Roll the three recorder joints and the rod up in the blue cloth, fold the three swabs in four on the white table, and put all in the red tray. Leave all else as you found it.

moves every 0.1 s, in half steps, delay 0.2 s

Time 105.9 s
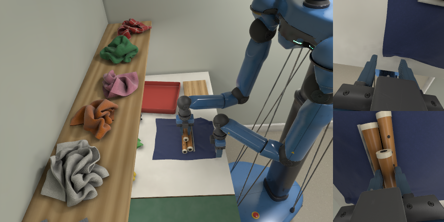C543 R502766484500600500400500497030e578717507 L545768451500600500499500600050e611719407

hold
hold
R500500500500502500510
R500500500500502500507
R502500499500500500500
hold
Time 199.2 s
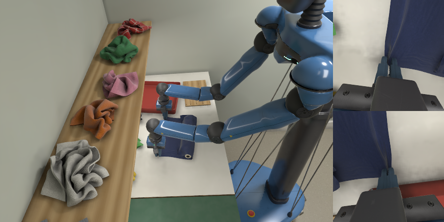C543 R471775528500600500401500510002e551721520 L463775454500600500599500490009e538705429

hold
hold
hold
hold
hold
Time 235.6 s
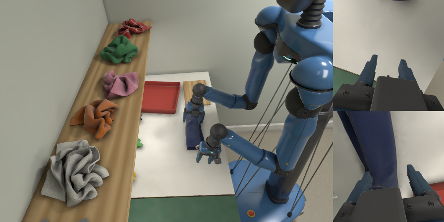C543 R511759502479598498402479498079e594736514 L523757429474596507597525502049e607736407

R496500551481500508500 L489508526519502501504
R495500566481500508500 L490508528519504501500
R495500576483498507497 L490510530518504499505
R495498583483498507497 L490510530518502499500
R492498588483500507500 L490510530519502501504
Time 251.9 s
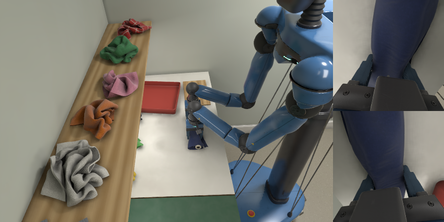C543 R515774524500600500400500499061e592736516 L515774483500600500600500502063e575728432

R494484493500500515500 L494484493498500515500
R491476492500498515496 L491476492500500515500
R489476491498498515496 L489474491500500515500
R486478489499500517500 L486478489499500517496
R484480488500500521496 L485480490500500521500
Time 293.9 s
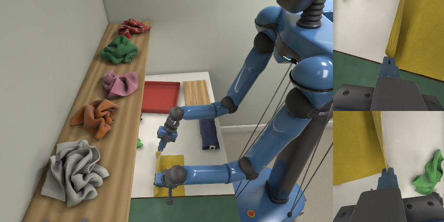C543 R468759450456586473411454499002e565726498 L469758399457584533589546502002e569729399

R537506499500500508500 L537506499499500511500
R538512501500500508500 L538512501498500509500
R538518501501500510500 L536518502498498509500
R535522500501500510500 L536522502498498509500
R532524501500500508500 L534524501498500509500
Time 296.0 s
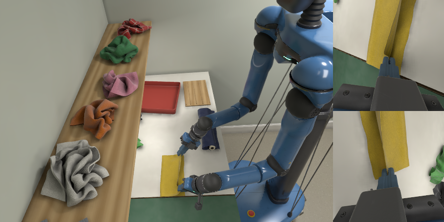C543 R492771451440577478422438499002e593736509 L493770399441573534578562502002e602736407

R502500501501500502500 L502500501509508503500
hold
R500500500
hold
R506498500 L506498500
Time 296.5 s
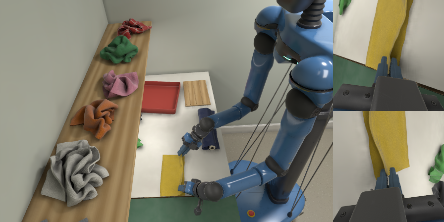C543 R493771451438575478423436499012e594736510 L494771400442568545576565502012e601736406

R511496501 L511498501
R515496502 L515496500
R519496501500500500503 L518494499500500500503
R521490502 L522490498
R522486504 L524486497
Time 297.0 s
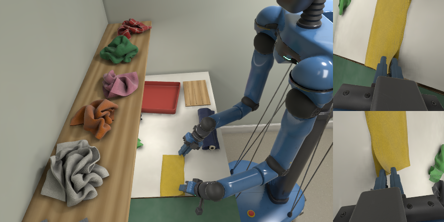C543 R495770451438575478423436499012e596736511 L496770400442568545576565502012e602736407

R523480508 L522482496
R522474512 L522478496498500499500
R522468531499500496500 L524470495494496493500
R519464551499500490500 L522464496491492490500
R515466558500500487500 L517464495488490489500
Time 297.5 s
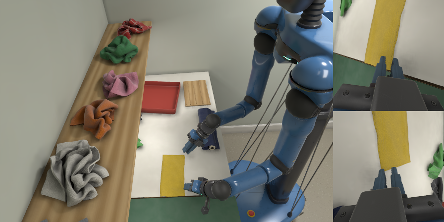C543 R501766452438575478423436499015e600736514 L502766399442568544577564501015e607736409

R511474551501500489500 L513472496488492489500
R505484530 L506484498492496494500
L500496500498498499500
L500500500
hold
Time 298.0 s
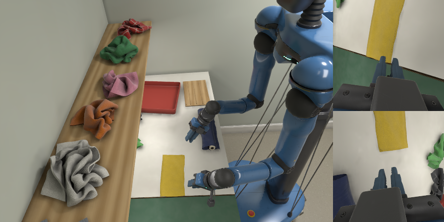C543 R505758465444580478418442499015e603736517 L506758398445577533582558501015e608736410

R501500502499502498503 L500500500501498498500
R497500505495512497500 L499500502502486493500
R492498509492524494507 L496500507505474488503
R487496514489530493500 L493500512506468486500
R481492520489532493510 L491500517508468483505
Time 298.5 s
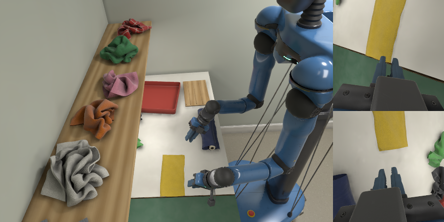C543 R505758465444580479418443503015e603736516 L506758398446578531583555506015e608736410

R474492526489532493500 L488500522508468483500
R469492530490532495504 L487500527506466486500
R466490533490532495500 L484500532506466486500
R465490535488530493504 L483498534508468483503
R463490536488530493500 L482500537508468483500
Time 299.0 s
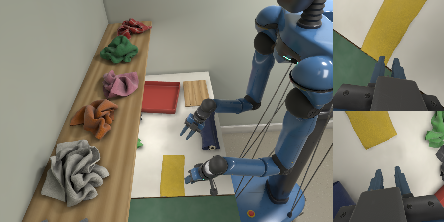C543 R499756471444582488420451533029e598736514 L503758403450584520584542536020e606736408

R462490534489532493504 L480500539508468485500
R463492530489532493500 L479500542508468485500
R462494526490530495503 L479502544506466484504
R463494521490530495500 L479502544506466484500
R468496518490530495503 L481500541508468485500
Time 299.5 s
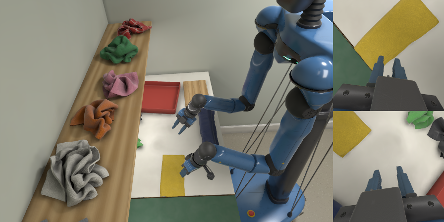C543 R488754482448585495433462563040e587735510 L497758415459591510571525565027e594736408

R469498513488526495500 L481500541508468485500
R467500508487520500503 L483502541508468483503
R464502506488518501500 L484502536508468483500
R462504505487518500503 L484502536506468486500
R460504506487520500500 L485504536504472486500
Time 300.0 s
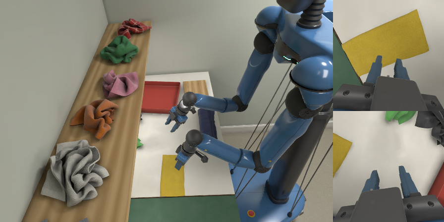C543 R479753485450587498448472580046e579733508 L493759425470595505552512584030e583734411

R460506506488520501503 L485510536502478487503
R462506505486518502500 L484518538500480487500
R464506504485518500503 L487524539500480487500
R466506504487518500500 L487526539500482487500
R468506503488518501500 L486528537500482487500
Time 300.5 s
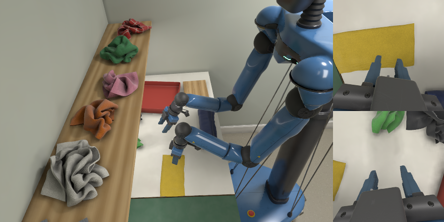C543 R468755487449586496464482591052e571731508 L488762436482598502530504595033e572730416

R473506502486520502500 L487526533500480487500
R478504502485520500505 L490524528503480489503
R486502502487518500500 L492518521503480489500
R492500500488516501500 L496510514501482489500
R496498499492510500500 L498504507500490494500
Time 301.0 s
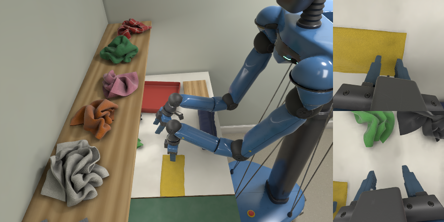C543 R460757488448585495482495598060e566728507 L485769445494600500512501599033e563725421

L501500502
hold
L502498499500500500500
L500500500
hold
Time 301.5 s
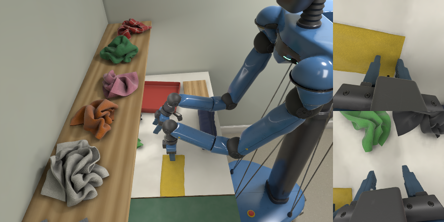C543 R458757488448585494489501599060e565728508 L484771447500600500503500600036e559723422

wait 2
L501512498
L501524498
L501522498
R500500500 L500512500
hold
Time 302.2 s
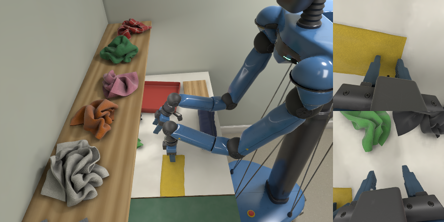C543 R458757488448585494489501599060e565728508 L484774447500600500503500600036e560724422

L500502500
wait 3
L500502500500500500490
L500502500500500500490
L500502500500500500490
hold
L502502499500500500490
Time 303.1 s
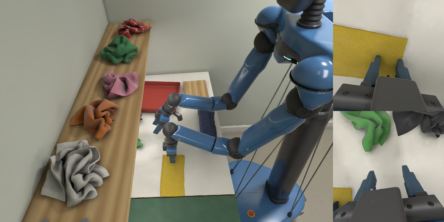C543 R459757488448585494489501599060e565728508 L484775447500600500503500600030e560724422

hold
L502502499500500500497
hold
hold
hold
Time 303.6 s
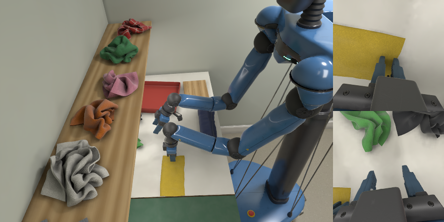C543 R458757488448585494489501599060e565728508 L484775447499600501504499600017e560724422

L499502498499500498491
L499502498499500498491
L502502499500500500495
L502502499
hold
hold
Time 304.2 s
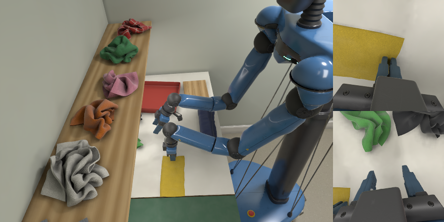C543 R458757488448585494489501599060e565728508 L484775447500600501504499600007e560724422

hold
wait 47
L501490496498500501507
L501480489498500501523
L501482477
L501490462500498500540
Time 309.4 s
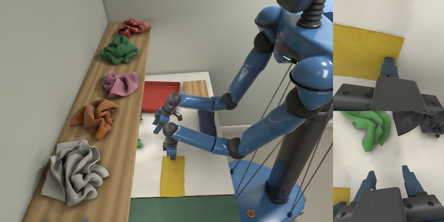C543 R458757488448585494489501599060e565728508 L484774446500600500504500600000e560724422

L503494445500498500540
L504498436500498500540
L504498436499498498537
L503498445499498498528
L502502456500500500500
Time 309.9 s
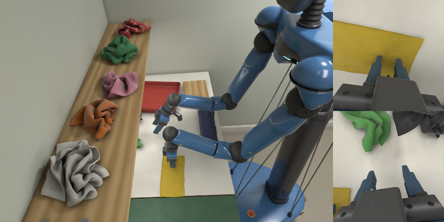C543 R458757488448585494489501599060e565728508 L485772435499600500502500600037e562726417

L501506466500500500505
L501506477
L502506485
L500504492
hold
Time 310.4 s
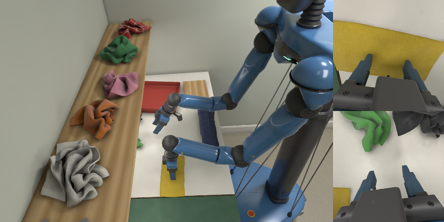C543 R458757488448585494489501599060e565728508 L485773423500600500502500600070e563727413

L500498500
hold
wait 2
L500504500
L499510498
L499512498
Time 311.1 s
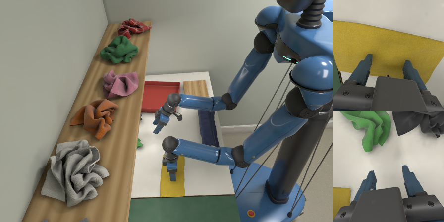C543 R458757488448585494489501599060e565728508 L485773422500600500502500600070e563727413

L499510498
L499506498
hold
hold
L500502500500500500490
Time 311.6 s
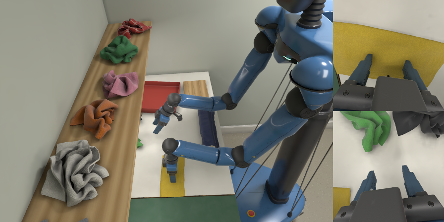C543 R458757488448585494489501599060e565728508 L485775422500600500502500600070e563727412

L500502500500500500490
L500502500500500500490
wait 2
L500502500500500500490
L500502500500500500490
L502502499500500500490
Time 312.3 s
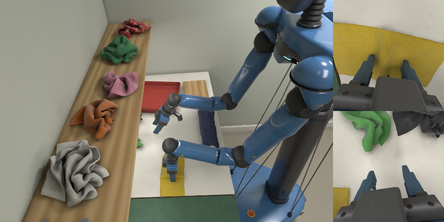C543 R459757488448585494489501599060e565728508 L485775422500600500502500600060e563727413

hold
L500502500500500500491
hold
hold
hold
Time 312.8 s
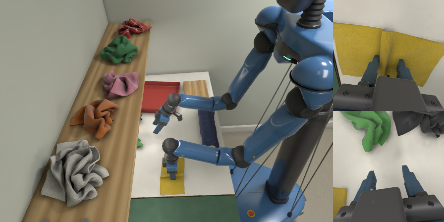C543 R459757488448585494489501599060e565728508 L485775422500600500502500600042e563727413

hold
hold
L500502500500500500490
L500502500500500500490
L502502499500500500490
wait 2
L500502500500500500490
L500502500500500500490
L500502500500500500496
hold
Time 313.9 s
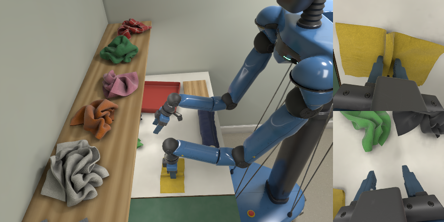C543 R458757488448585494489501599060e565728508 L485775422500600500501500600022e564727412

hold
hold
hold
L502502499500500500491
L502502499500500500491
L500502500500500500495
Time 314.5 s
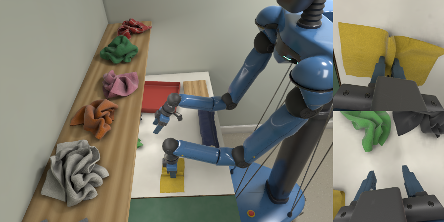C543 R458757488448585494489501599060e565728508 L485775422500600500501500600012e564727412

L500502500500500500495
hold
hold
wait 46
L502492501
L502482501
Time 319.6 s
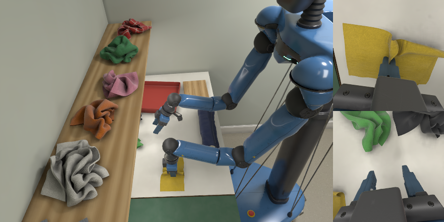C543 R458757488448585494489501599060e565728508 L485775422499600500501500600003e564727412

L500468500
L500456500
L500454500
L500456500500502500500
L500458500500508506500
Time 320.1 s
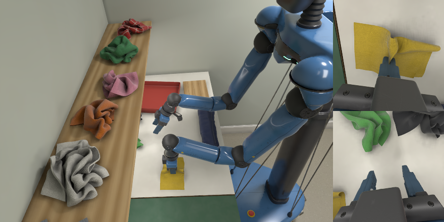C543 R458757488448585494489501599060e565728508 L485767422499600500501500600003e563726413

L499462498498514513500
L501466498496518516500
L502466499496518516500
L502468499498518515500
L499470498499518517500
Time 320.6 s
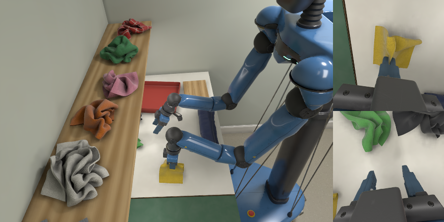C543 R458757488448585494489501599060e565728508 L485757421490599499513502599003e564727413

L499476498497518518500
L501482498496518516500
L503486497493522512500
L503490495488528510500
L503492495486530508500
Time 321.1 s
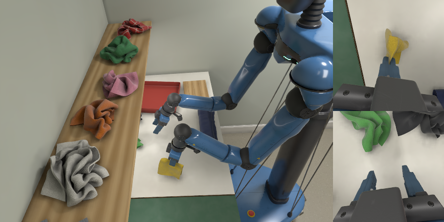C543 R458757488448585494489501599060e565728508 L485750421474597500529508595003e570730412

L505492494485530506500
L506492492485530506500
L505494490486528508500
L507494489486528508500
L507494489486530508500
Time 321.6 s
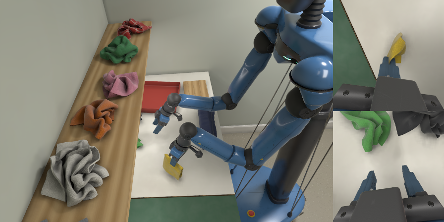C543 R458757488448585494489501599060e565728508 L486748419465594495556525579003e576732412

L507494489486530508500
L509494489486528508500
L509494489485528506500
L507496489485530506500
L507496489488530508500
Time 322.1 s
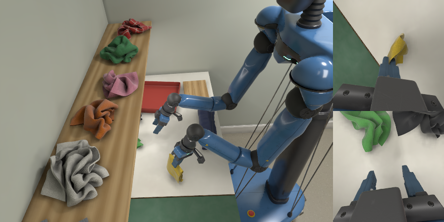C543 R458757488448585494489501599060e565728508 L489746416457590493573539556003e582734411

L508496491488528508500
L506496492486528508500
L506498492486530508500
L506498492486530508500
L505498494485528506500
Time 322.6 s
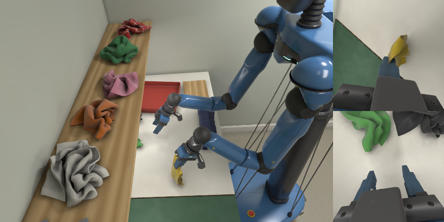C543 R458757488448585494489501599060e565728508 L490745414449586495581550531003e588735409

L503498497485528506500
L501498498488528508500
L501500498493516504500
L500500500
hold
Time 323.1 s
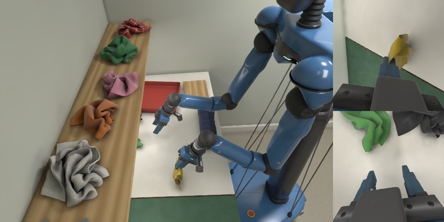C543 R458757488448585494489501599060e565728508 L491745412443582499582557503003e594736408

L500500500500500500500
hold
hold
hold
hold
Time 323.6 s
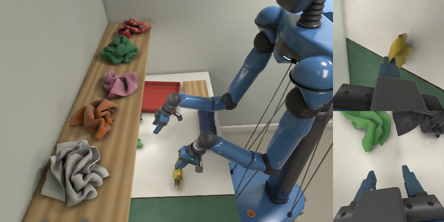C543 R458757488448585494489501599060e565728508 L491745412443582499582557502003e594736408

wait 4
L500490500
L500482500
L500472500
L500466500
L500470500
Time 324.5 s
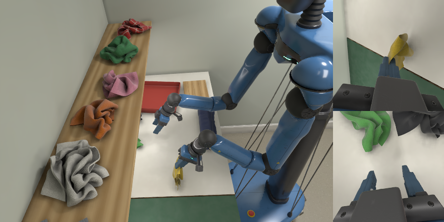C543 R458757488448585494489501599060e565728508 L491743412443582499582557502003e593736408

L500480500
L500488500
hold
hold
hold
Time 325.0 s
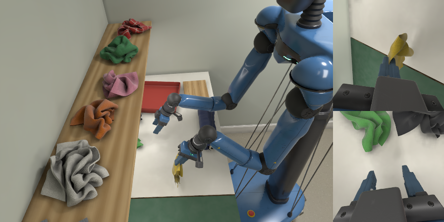C543 R458757488448585494489501599060e565728508 L491737412443582499582557502003e589735409

L500500500509488502500
L500500500519474501500
L502500499525464501500
L500500500530458502500
L501500502535452500500
L501498502539446499500
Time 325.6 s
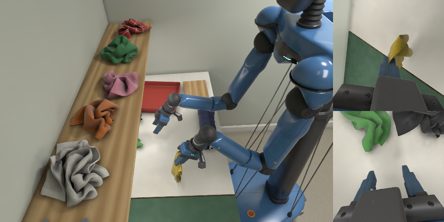C543 R458757488448585494489501599060e565728508 L491737412442582499579556523003e590735409

L500498500542440500500
L500500500542438502500
L502500499544436502500
L502498499548432500500
L500498500550430500500
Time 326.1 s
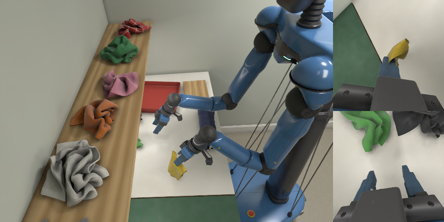C543 R458757488448585494489501599060e565728508 L491737412442582499552537577003e590735409

L500500500550430500500
L500500500551430502500
L500500500551430502500
L500500500548430500500
L500500500548430500500
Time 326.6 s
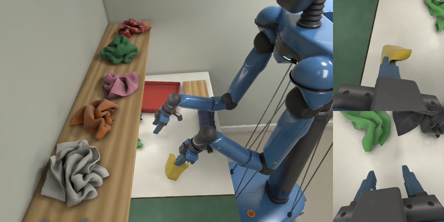C543 R458757488448585494489501599060e565728508 L491737412442582500483488598003e590735409

L500498500546434501500
L500498500546436501500
L500498500544440502500
L502500499540444501500
L502500499535448500500
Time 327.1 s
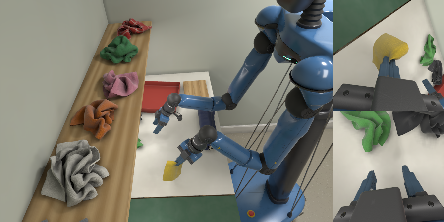C543 R458757488448585494489501599060e565728508 L491737412443582499435455561003e590735409

L500500500532454501500
L500500500527462500500
L500500500523470500500
L500498500513482500500
hold
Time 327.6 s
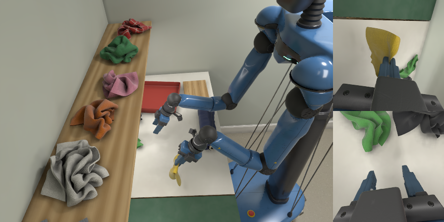C543 R458757488448585494489501599060e565728508 L491737412443582499418443508003e590735409

hold
hold
hold
hold
hold
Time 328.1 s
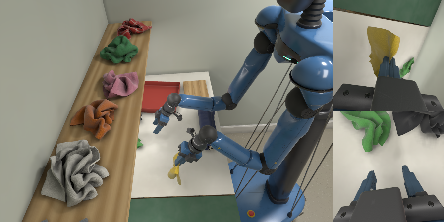C543 R458757488448585494489501599060e565728508 L491737412442582499418442499003e590735409

hold
hold
hold
hold
hold
